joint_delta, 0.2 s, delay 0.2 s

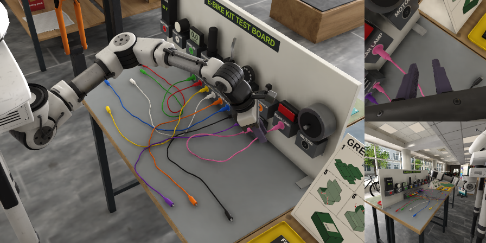R joints -16 107 85 87 -90 -70 -34, 805 -345 209, 39 -34 -86, -65 -76 0, 25. Torso joints 608. Base. Camera 141 -952 1036, 40 63 -67, 84 -54 0

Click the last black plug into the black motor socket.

R483466473548457519648500 B500500500
